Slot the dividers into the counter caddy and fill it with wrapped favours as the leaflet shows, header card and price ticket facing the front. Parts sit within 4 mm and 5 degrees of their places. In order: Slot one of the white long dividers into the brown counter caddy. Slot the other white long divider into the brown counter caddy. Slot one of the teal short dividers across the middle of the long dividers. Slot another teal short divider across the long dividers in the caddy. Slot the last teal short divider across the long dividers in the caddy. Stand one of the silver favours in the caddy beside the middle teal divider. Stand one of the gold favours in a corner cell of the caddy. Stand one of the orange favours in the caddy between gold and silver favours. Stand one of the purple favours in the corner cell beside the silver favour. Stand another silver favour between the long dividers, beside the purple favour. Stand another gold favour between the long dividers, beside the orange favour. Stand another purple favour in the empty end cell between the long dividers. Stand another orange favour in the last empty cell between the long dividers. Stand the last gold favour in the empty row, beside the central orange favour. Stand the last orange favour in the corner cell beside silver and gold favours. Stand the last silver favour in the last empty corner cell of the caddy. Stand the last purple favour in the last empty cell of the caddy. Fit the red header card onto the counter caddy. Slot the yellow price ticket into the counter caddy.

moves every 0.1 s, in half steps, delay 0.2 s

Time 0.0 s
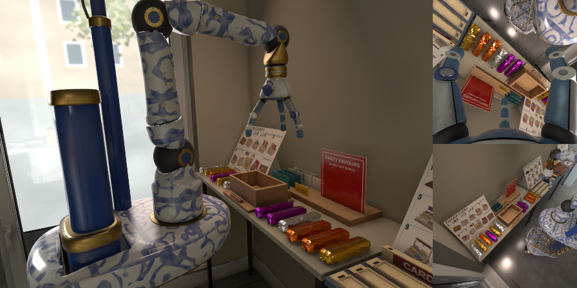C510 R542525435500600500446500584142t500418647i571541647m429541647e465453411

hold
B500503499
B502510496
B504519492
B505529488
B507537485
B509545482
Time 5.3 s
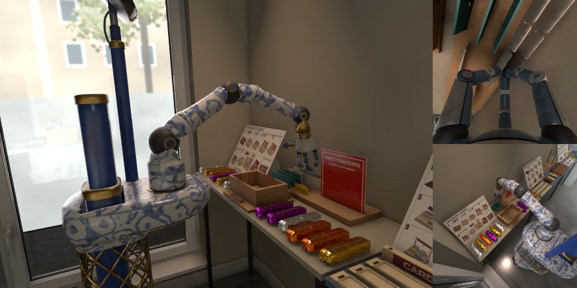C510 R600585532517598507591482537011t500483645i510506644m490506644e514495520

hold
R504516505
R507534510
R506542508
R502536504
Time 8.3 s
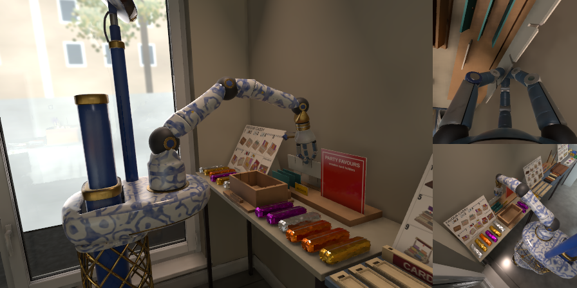C510 R598571532517598507591482537000t500491646i505504646m495504646e509488519

R393490467498500505500
R390498466497500508500
R390498466
R389498467497498508500
R389500467497498508500
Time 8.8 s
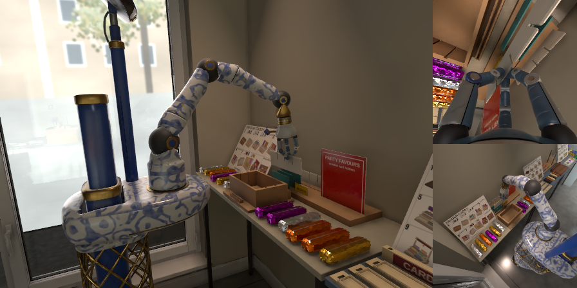C510 R571567524514599506592485537000t500491646i505504646m495504646e490469515

R404502471496500506500
R422506477496500506500
R450508484e473486491
R476506492
hold
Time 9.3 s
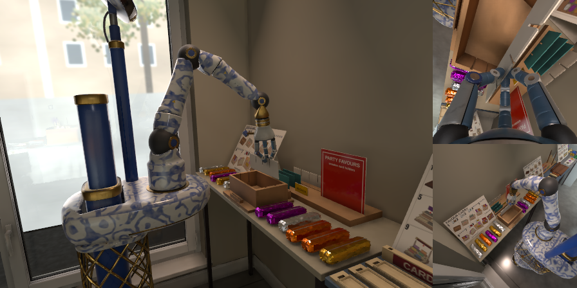C510 R549568518510599504592489538000t500491646i505504646m495504646e476460507

R500500500
hold
hold
R502510499499502503500
R501520497500502504500
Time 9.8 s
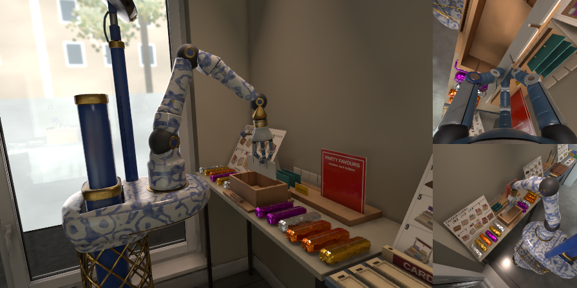C510 R548568517509600504592490538000t500491646i505504646m495504646e475460507

R504522498
R501518497501500502500
R500514500
R500512500
R500508500
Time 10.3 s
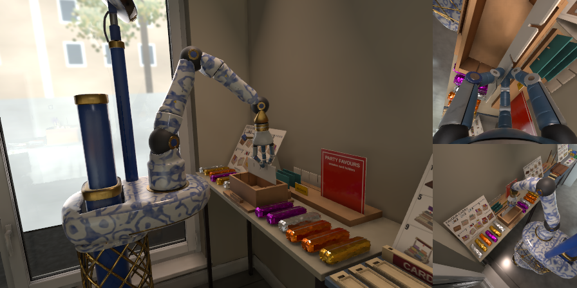C510 R548573517507600504593493537000t500491646i505504646m495504646e479462510

hold
hold
hold
R500518500
R500536500
R500546500
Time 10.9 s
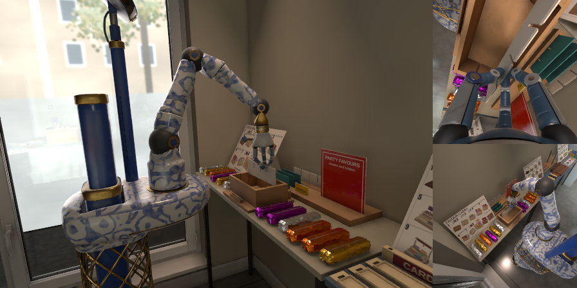C510 R548574517507600504593492537000t500491646i505504646m495504646e480463510

R499548498
R500548500
R500546500
R500536500
R499524498
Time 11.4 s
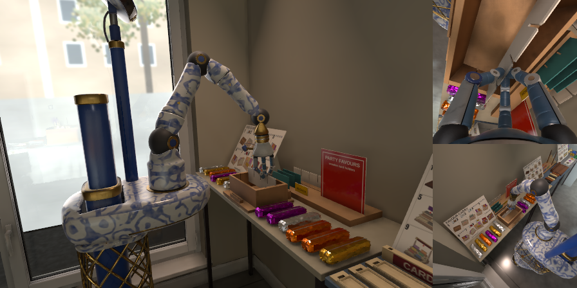C510 R548587517506600504593493537000t500491646i505504646m495504646e487468514

R498514501
hold
hold
Ri472483474m528483474
Rt500517489i480487482m520487482
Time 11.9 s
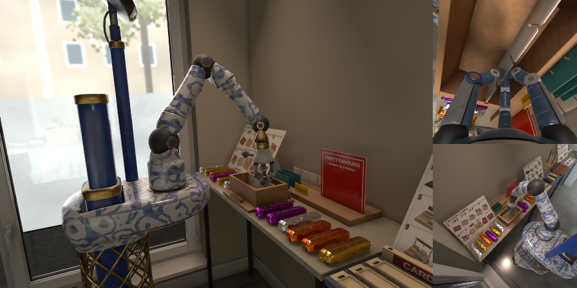C510 R548592517507600504593492537000t500491646i505504646m495504646e489469515

Rt500503497i496497495m504497495
Rt500493500i509504500m491504500
Rt500491501i510505501m490505501
Rt500491502i509504502m491504502
Rt500496501m494503502
Rm498501501
Rt500501500
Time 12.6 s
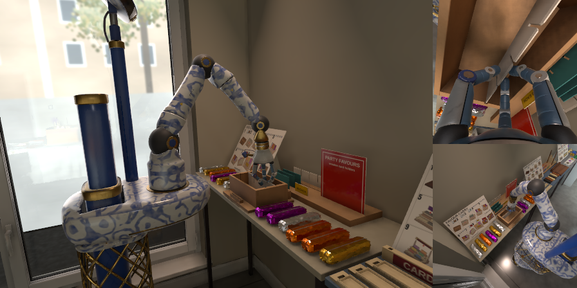C510 R548592517507600504593492537020t500481647i515509646m485509647e489469515

hold
R502494499
R504474500
R515454504501500497500
R547458515503500492500
R583474524506500488500e521518512
R602490528506500486500
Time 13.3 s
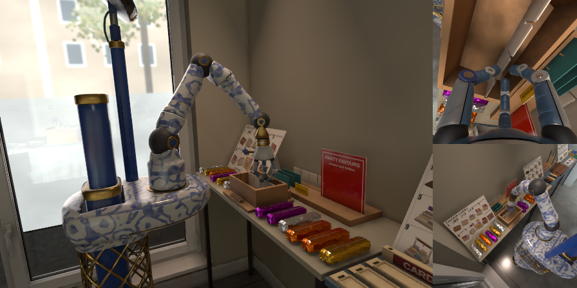C510 R551585518508600505592491537020t500482647i515509647m485509647e487467513

R603494530506500484500
R603496530507500481500
R602498531507500481500
R604498532507500481500
R603498530508500480500
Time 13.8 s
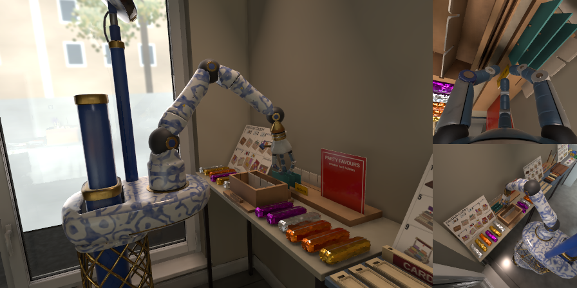C510 R577583526521597509590477536020t500482647i515509647m485509647e498476517

R603500530508500480500
R601500529507500481500
R578510524506500484500
R554516516506500488500e527538505
R529512508e513522505
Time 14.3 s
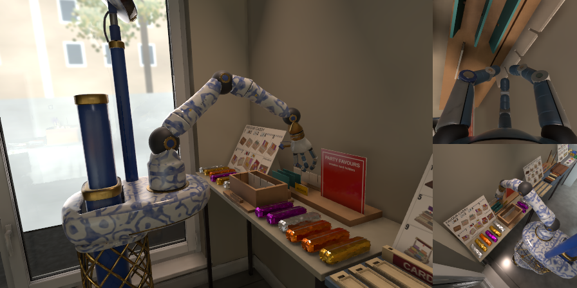C510 R604582534535593514586463535020t500482647i515509647m485509647e510489518

hold
hold
R499500498
hold
hold
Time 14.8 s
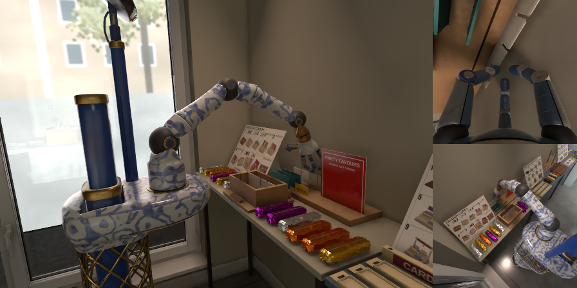C510 R609584535538591516585459534020t500482647i515509647m485509647e512492519

hold
R500512500
R500526500499500498500
R500532500
R498530501
R498528501
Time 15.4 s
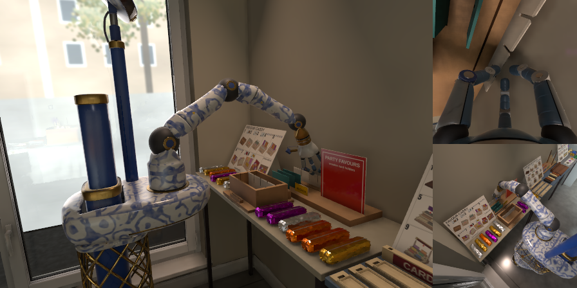C510 R609589535539591516584458534020t500482647i515509647m485509647e513493519

R500524500
R500514500
hold
hold
R500500500
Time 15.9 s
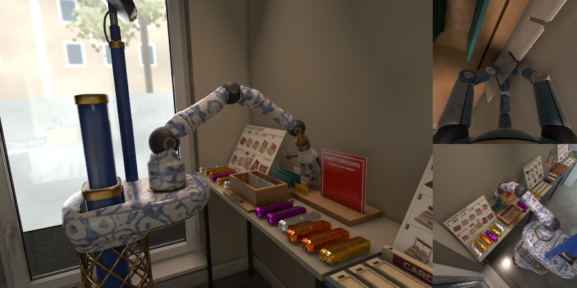C510 R609594535539591516584458534020t500482647i515509647m485509647e515495519

Rt500503500i498499500m503498500
Rt500505500i496498500m505497500
Rt500505500
Rt500505500i495497500m505497500
Rt500505500i495497500m505497500
Rt500501500m505497500
Ri495497499m506496499
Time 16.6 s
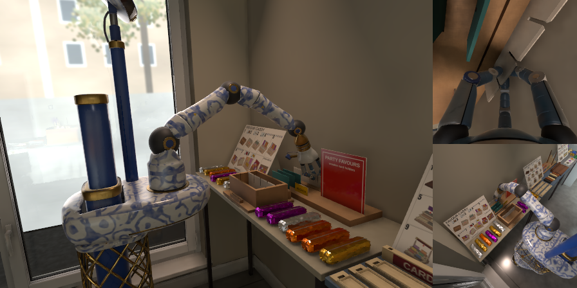C510 R609594535539591516584458534008t500488647i511506647m490506647e515495519

Ri494496499
Rt500503499i498498499m503498498
Rt500513494i487492491m514492490
Rt500522488i477486481m525485480
Rt500527482i470482472m531481471
R500496500
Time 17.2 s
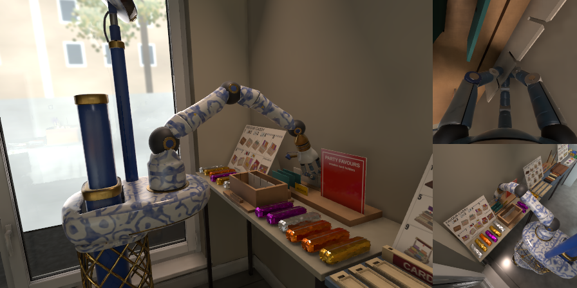C510 R609594535539591516584458534001t500489647i506504646m495504646e515495519

R500480500
R497462499
R492446497
R484434494501498502500
R464424486500498504500i471483475m529482473
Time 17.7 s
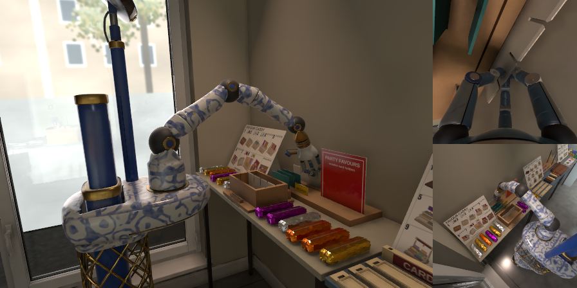C510 R608587535539591516584458534000t500490646i506503645m496503646e512492518

R444420480497500508500
R421432474496502511500
R408454471494500512500
R399476466494500514500e437446493
R394492465493500517500
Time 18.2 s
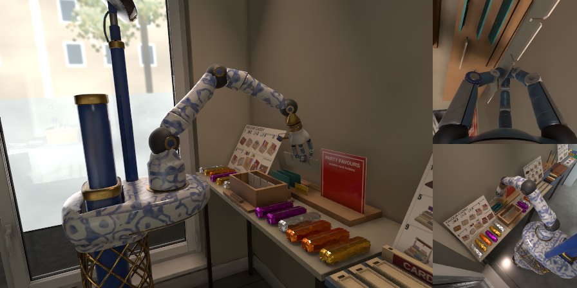C510 R592570529533593514586464535000t500490646i506503645m496503646e498475515

R392498465493500517500
R392498465493500517500
R392498465493502517500
R394500465493502517500
R394500465493500517500
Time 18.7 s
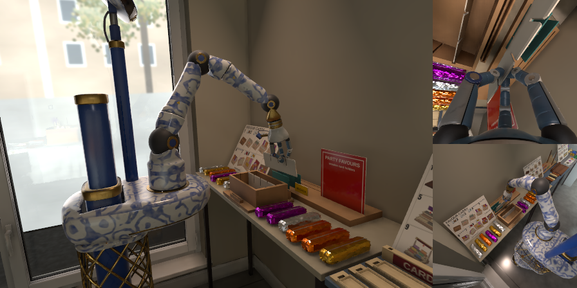C510 R564569520521597509590477537000t500490646i506503645m496503646e482464510

R398500467493500517500
R414498473494500514500
R434498479494500512500
R461500488
hold
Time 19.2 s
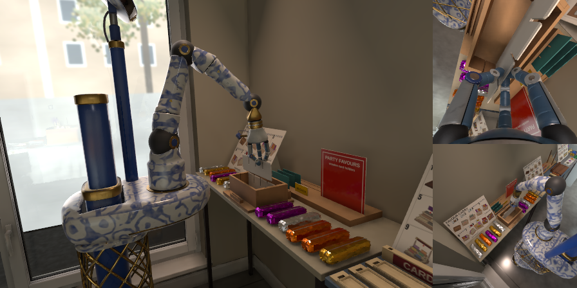C510 R540568513511599504592489538000t500490646i506503645m496503646e470457501

R497500499
hold
hold
hold
R502510499501502502500
R501520497503504501500
